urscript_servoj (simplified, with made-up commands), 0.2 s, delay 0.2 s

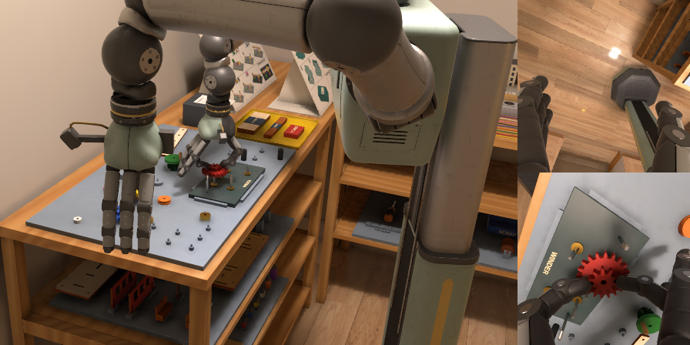R joints 91 67 -113 127 -72 -13 131, 376 -311 75, 2 0 -100, 95 30 2, 27, tips 0 -24 129, 23 90 140, 0 21 130, -23 80 144. L joints 151 59 -142 113 -84 27 -138, 447 392 327, 0 0 -100, 0 -100 0, 126, tips 0 76 145, 23 -74 147, 0 -74 147, -23 -74 147. Torso joints 787. Base. Camera 292 1231 806, -2 -90 -43, -100 -1 6
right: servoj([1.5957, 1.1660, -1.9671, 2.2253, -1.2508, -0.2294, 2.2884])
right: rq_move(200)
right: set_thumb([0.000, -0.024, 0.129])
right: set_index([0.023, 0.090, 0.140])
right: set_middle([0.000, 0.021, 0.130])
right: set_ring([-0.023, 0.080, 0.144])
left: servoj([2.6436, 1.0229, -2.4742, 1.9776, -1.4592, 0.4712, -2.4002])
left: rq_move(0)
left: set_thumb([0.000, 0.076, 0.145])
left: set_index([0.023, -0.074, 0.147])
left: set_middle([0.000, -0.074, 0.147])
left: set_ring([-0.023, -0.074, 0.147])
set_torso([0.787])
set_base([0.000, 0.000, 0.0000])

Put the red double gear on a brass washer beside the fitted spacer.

right: servoj([1.5735, 1.1613, -1.9735, 2.2110, -1.2297, -0.2476, 2.2750])
right: rq_move(229)
right: set_thumb([0.000, -0.020, 0.127])
right: set_middle([0.000, 0.015, 0.128])
set_base([0.000, 0.000, 0.0002])
